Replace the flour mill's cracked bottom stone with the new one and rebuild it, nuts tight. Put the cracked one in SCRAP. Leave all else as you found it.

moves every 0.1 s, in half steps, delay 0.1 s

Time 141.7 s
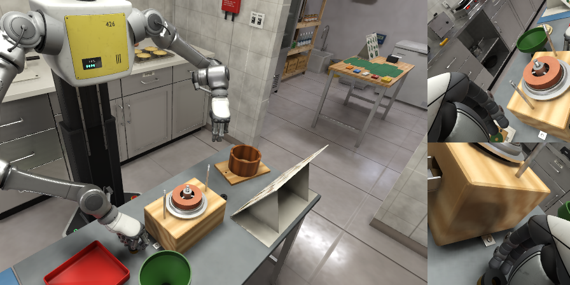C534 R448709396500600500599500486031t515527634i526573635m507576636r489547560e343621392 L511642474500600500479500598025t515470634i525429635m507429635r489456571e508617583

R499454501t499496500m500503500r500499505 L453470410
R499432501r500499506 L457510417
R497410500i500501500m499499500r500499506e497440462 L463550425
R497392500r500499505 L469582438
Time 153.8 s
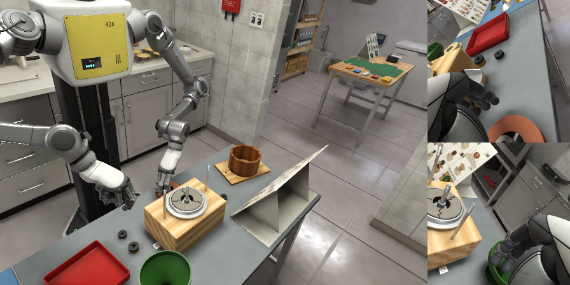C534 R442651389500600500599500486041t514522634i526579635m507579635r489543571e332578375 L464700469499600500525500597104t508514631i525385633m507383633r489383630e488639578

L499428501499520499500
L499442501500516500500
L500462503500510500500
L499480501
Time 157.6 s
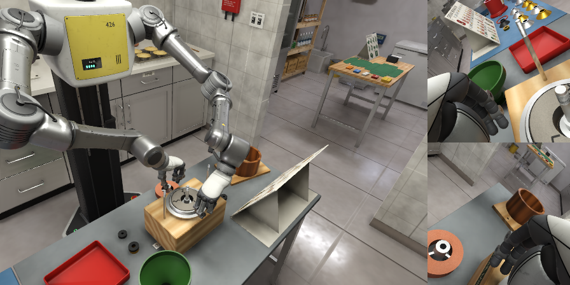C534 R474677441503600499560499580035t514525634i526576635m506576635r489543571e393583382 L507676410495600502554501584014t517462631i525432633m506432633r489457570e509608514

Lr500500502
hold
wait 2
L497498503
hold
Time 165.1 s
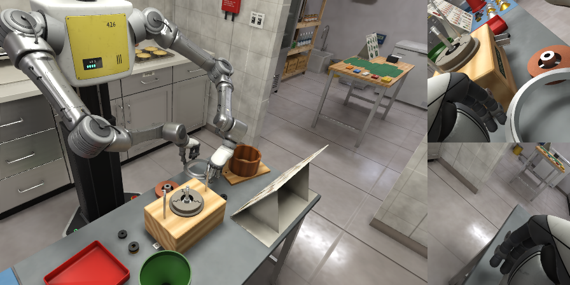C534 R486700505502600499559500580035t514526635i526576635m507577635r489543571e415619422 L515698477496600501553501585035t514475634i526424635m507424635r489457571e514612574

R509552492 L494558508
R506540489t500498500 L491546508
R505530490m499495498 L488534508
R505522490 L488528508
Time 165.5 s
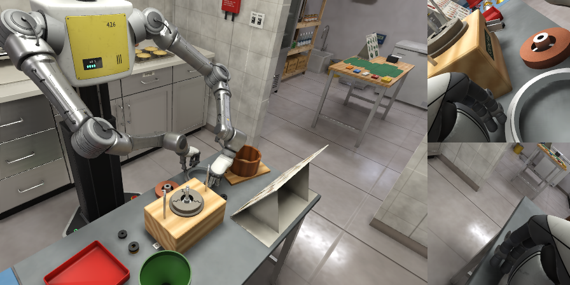C534 R487710505502600499559499580035t514526635i526576635m507577636r489543571e414624428 L516709477496600501553501585035t514475634i526424635m507424635r489457571e511618570

R505518490 L488524508
R505510490t500498500 Lt500500501
Lt500499500
Li500501500
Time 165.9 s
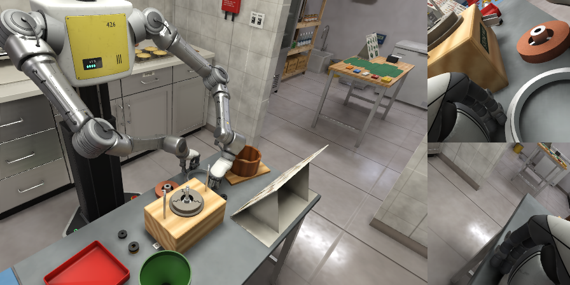C534 R487713505502600499560499580035t514525634i526576635m507576635r489543571e414626430 L516712477497600501553501585035t514475635i526424635m507424635r489457571e510620568

hold
Rt499496500i500502500m499498499 Lt500501500i501500500m500499500
R500500492t499492499i500505500m499502499 L491504505t499505500i501496500m500495500
R497500494t499491499m499503499 L494502503t499507500i501494500m500495500
R497500497t498491500i500504500m499503500 L496502501t499508499i501494499
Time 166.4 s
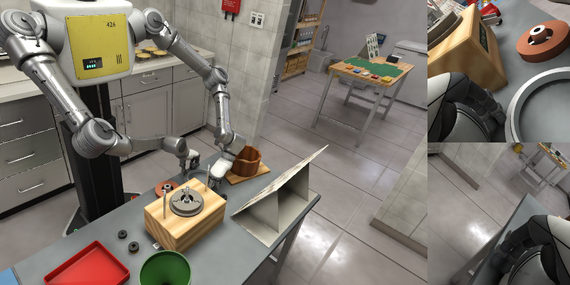C534 R487714505503600499560499580038t514523633i526579635m507577634r489543571e414626430 L516713477496600501553501584038t514476634i525422635m507421635r489457571e510620568

R496498501t499493501m499504501 L499500499i501496499
R493498504t500501501i500504501 L502498496i500499500
R491496505t501504500 L503494494t500501500i499501501
R493482504i500501500 L502480496t500498501
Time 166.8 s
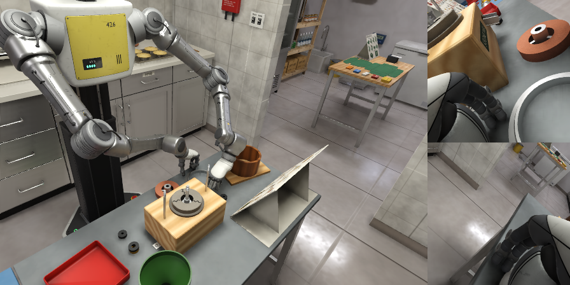C534 R486713505503600498560499580049t513517634i525582635m506581635r489543571e413627430 L517713476496600501554501584049t513483633i526417635m507419635r489457571e510620567

R494466503i500499500m501501500 L500464497t500497501
R497452500t500501500e513474479 L500452500e518472510
R497444500500502500500 L499444501
R501424499501520501500 L497428500500506500500
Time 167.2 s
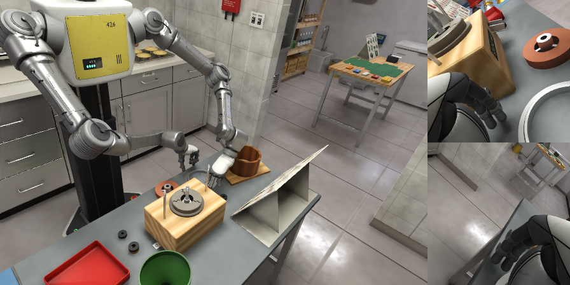C534 R486706505503600498560499580046t514520634i525582636m507582635r489543571e413625427 L517706476496600501553501585046t513481634i525419636m507419635r489457571e512617569

R502404496500540503500 L497412500499512499500
R504388493501558504500 L500392500500520497500
R506384492503566503500 L501380501500526497500
R506404492501554501500 L507374502499528499500
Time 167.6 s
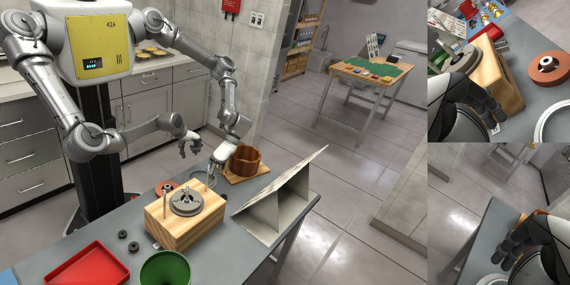C534 R487686505501600499582500557046t514520634i525582636m507582635r489543571e409627424 L518686476498600501562500578046t513480634i525419636m507418635r489457571e517607573

R503434494500534500500 L514376500500528500500
R501466499 L523382501500526500500
R499488499500504500500 L526394498500524500500e525442482
L520418501500516500500
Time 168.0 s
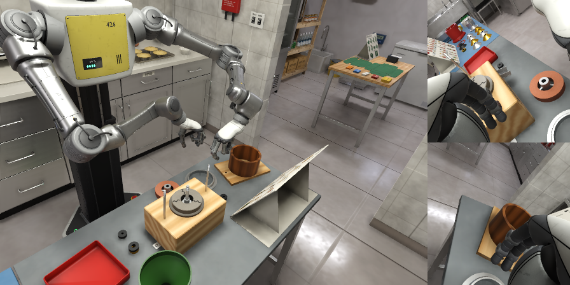C534 R488674504500600500592500539046t514520634i525582636m507582635r489543571e407629426 L522662476500600500576500565046t513480634i525419636m507418635r489457571e523594573

L510440499501510501500
L503468500
hold
L497498500500500500500
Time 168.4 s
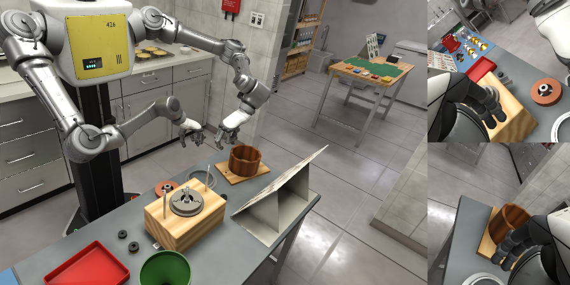C534 R488674503500600500592500538046t514520634i525582636m507582635r489543571e407629426 L524651476500600500580500560046t513480634i525419636m507418635r489457571e525587572

hold
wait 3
R496498498e504492496 L496498498
hold
hold
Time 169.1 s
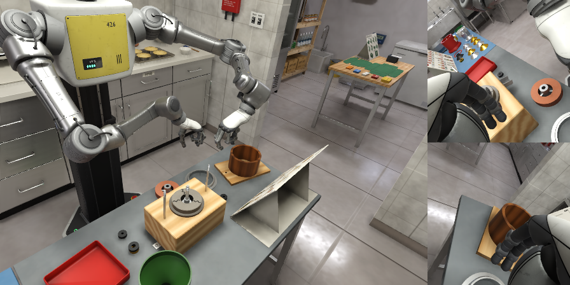C534 R487674503500600500592500538046t514520634i525582636m507582635r489543571e407629426 L524651476500600500580500560046t513480634i525419636m507418635r489457571e525587572

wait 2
Rt500498501i500503500
Rt497485502i501519498m500511500r500500506
Rt495468498i500539490m500526496r498512531
Rt493451484i499546483m500549484r496552549
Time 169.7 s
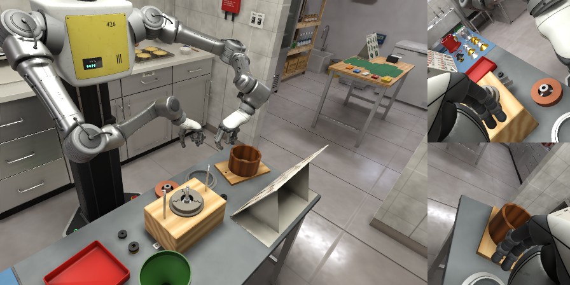C534 R487674503500600500592500538055t513515635i526588635m507585635r489543573e407629425 L524651476500600500580500560046t513480634i525419636m507418635r489457571e525587571

Rt495460483i498537482m500545481r497586533
Rt497474484i499520488r500579506
Rt499488490i500511491r503545490
Rt500496495m499506495
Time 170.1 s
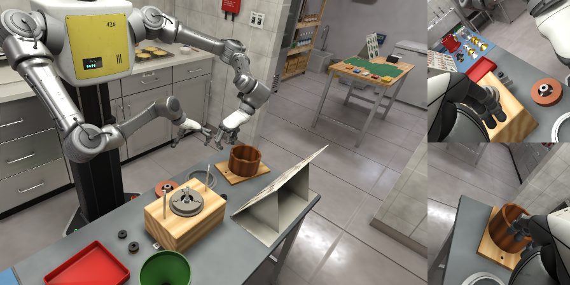C534 R487674503500600500592500538104t506465620i524637617m507637617r486623619e407629425 L524651476500600500580500560046t513480634i525419636m507418635r489457571e525587571

Ri500503497r501510494
Rm500503497
B503498500
B512494500
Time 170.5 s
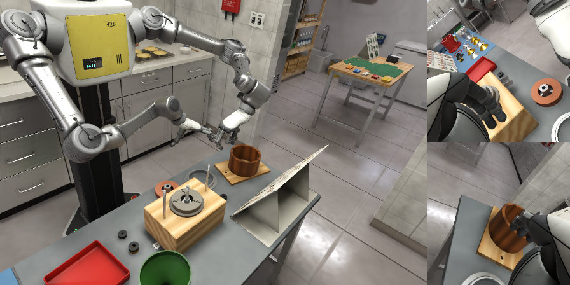C534 R487674503500600500592500538104t506461615i525643612m506642613r488642609e407629425 L524651476500600500580500560046t513480634i525419636m507418635r489457571e525587571

B523487501
B534481501
B542477501
B546476500
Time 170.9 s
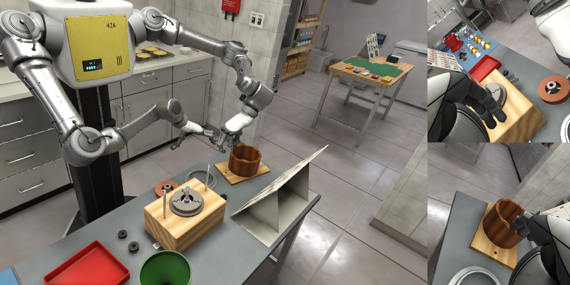C534 R490674495500600500592500539104t506461615i525643612m507643612r488644608e410629416 L527651468500600500580500560046t513480634i525419636m507418635r489457571e528587562

B544476500
B539479501
B530483501
B518490500
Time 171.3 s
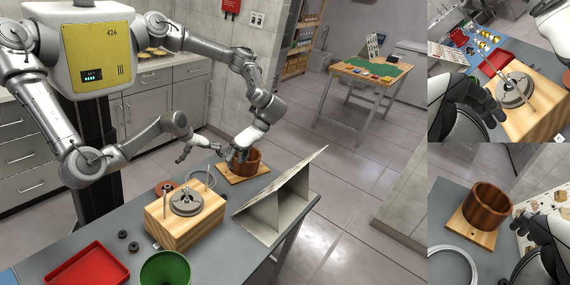C534 R497674474500600501592500539104t506461615i525643612m507643612r488644608e417629396 L534652447500600500580500560046t513480634i525419636m507418635r489457571e535587543

hold
hold
hold
hold
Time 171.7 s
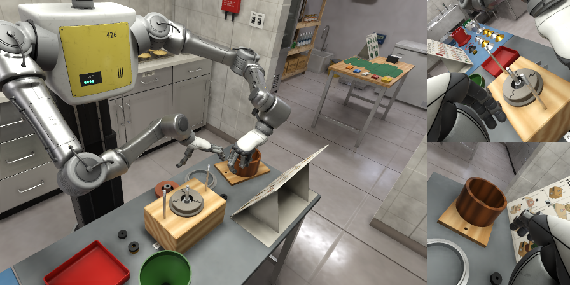C534 R498674470500600500592500539104t506461615i525643612m507643612r488644608e419629392 L535651443500600500580500560046t513480634i525419636m507418635r489457571e536587539

hold
hold
hold
hold
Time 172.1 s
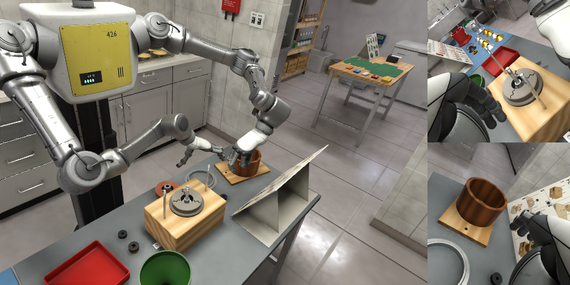C534 R499674469500600500592500539104t506461615i525643612m507643612r488644608e419629391 L535652442500600500580500560046t513480634i525419636m507418635r489457571e536587538

hold
hold
R494492476500504500500i500499501m500499501r500498501
R487482449500510500500t500502502i500495505m500495505r500495505
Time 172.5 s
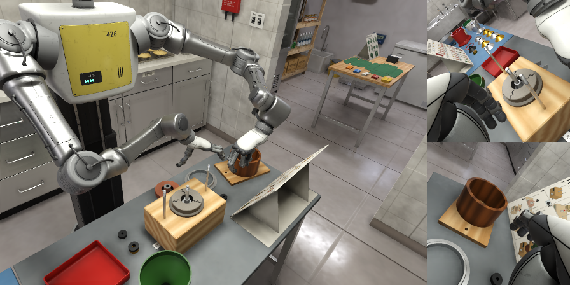C534 R499674470500600500592500539104t506461615i525643612m507643612r488644608e419629392 L535651443500600500580500560046t513480634i525419636m507418635r489457571e536587538

R481464422500522500500t501506504i500492508m500492508r500492508
R479446405501530501500t501508507i500490509m500490509r500490509
R478436395501538501500t501511509i500489509m500489509r500489509
R478436392500542500500t501511508i500489509m500489509r500489509e462486451
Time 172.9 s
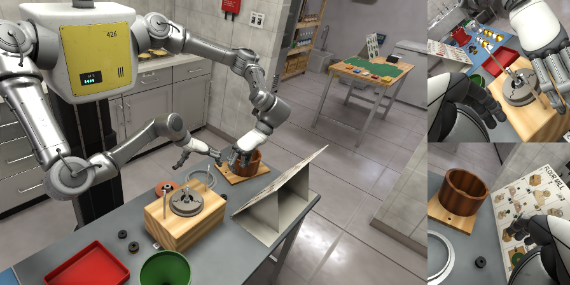C534 R496667455500600501597500525104t506466619i525635619m507635620r488635616e412628383 L535651442500600500580500560046t513480634i525419636m507418635r489457571e536587538

R479452399500540500500t501511505i500489508m500489508r500489508e463486455
R482476410500532500500t501509503r500495504
R485512432499526501500i500494503m500495503r500495503
R487542454499520501500t500503500i500496502m500497502r500496502
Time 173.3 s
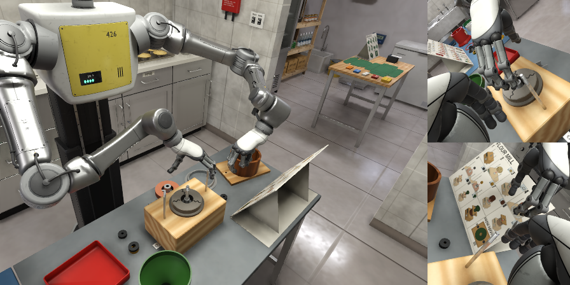C534 R492658434501600502600499498104t507480628i525622629m507622630r488623626e403626374 L535651443500600500580500560046t513480634i525419636m507418635r489457571e536587538

R494552476499514501500t499496498i500499500m500499500
R495548491500510500500t499500500i500496502m500497501
R496530498i500501500m500499501
R497510500499502499500t500504501i500502499m500501500
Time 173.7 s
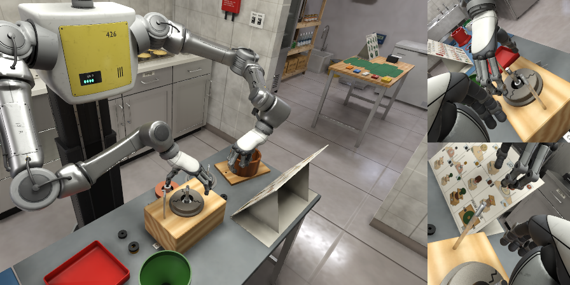C534 R491667428500600502599500487104t508480628i525618631m507619631r488619628e397631375 L535651443500600500580500560046t513480634i525419636m507418635r489457571e536587538

Rt500510503i500498500m500499500
Rt500501501i500501500m499500500
R497500500t499504501i500498501m500498501
R497510500t499508502i500494502m500496501
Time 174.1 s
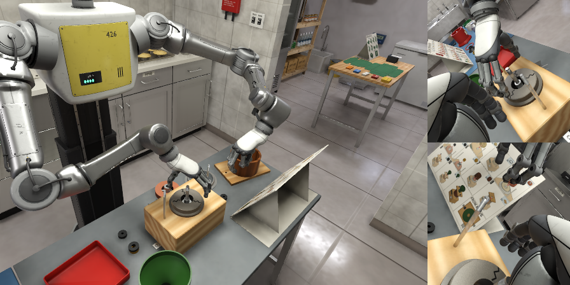C534 R491669428500600502599500486104t509488631i524617631m506618632r488619628e396631376 L535651443500600500580500560046t513480634i525419636m507418635r489457571e536587538

R496522501t500498499i500500501m500501500
R497530503t499495499m500502500
R497532500
R497532500e496504504
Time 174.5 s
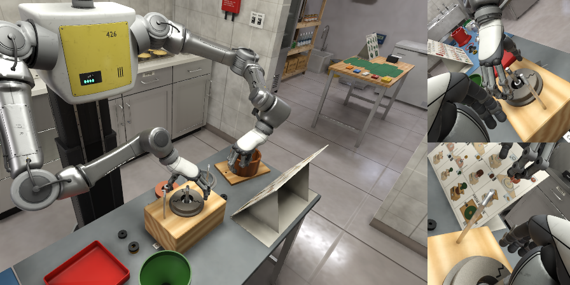C534 R491673428500600502599500486104t508487630i525618632m506618633r488619628e395633377 L535651443500600500580500560046t513480634i525419636m507418635r489457571e536587538

R497532500
R497528500
R496520498
R497508500
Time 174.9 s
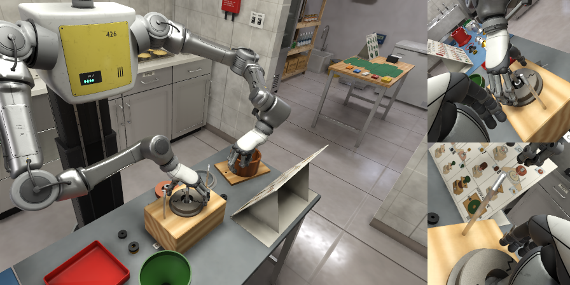C534 R491680428500600502599500486104t508485630i525618632m506618633r488619628e394634378 L535651443500600500580500560046t513480634i525419636m507418635r489457571e536587538

R497502500
hold
hold
Rt500502501i500495502m500497501r500499501
Rt501505503i500492503m500494503r500496503
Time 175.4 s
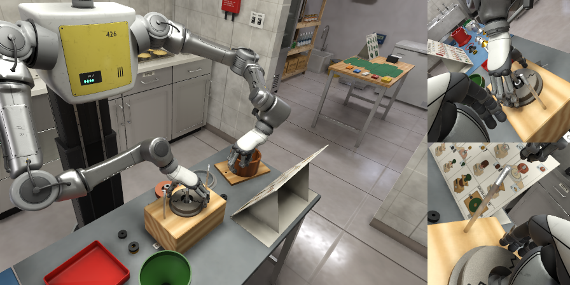C534 R491681428500600502599500486104t508485630i525618632m506618633r488619628e393635379 L535651443500600500580500560046t513480634i525419636m507418635r489457571e536587538

hold
Rt501505502i500496501m500495501r500495502
Rt500501500i500497500m500495500r500494501
Ri500494500m501500500r500495500
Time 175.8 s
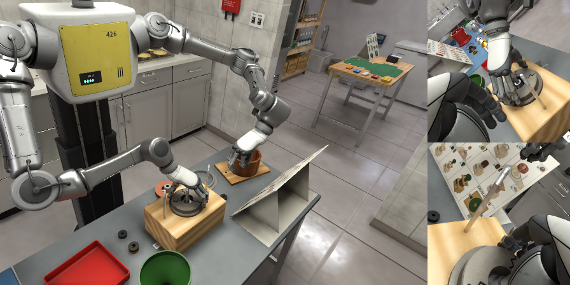C534 R491681428500600502599500486104t509488632i525610635m506613635r488614631e393635379 L535651443500600500580500560046t513480634i525419636m507418635r489457571e536587538

Rt500509503i500495502m500497501r500495500
Rt501530505i500486503m500491501r500495500
Rt502549502i499475503m500486501
Rt502554500i498470502m500484500r500491501
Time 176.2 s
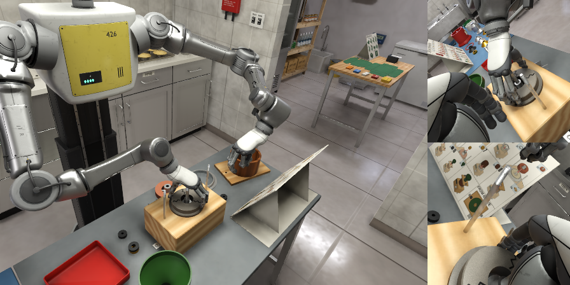C534 R491681428500600502599500486104t509490633i525608636m507611636r488608631e393635378 L535651443500600500580500560046t513480634i525419636m507418635r489457571e536587538

Rt502555500i498469501m499482500
Rt502554500
Rt502555500
Rt502555500i498471501r501492501
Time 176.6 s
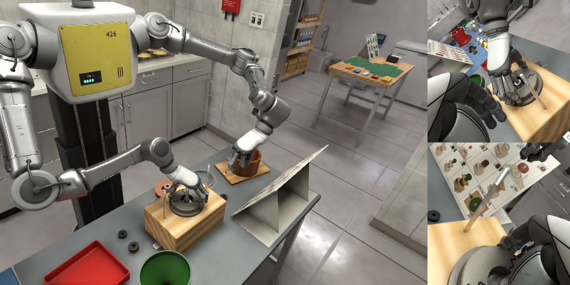C534 R491681428500600502599501486102t509491633i525606636m507610635r488607631e393635378 L535651443500600500580500560046t513480634i525419636m507418635r489457571e536587538

Rt502555500
R497496500t502555500
R497482500t502555500
R497466500t502555499m500483500
R499454501t502555499
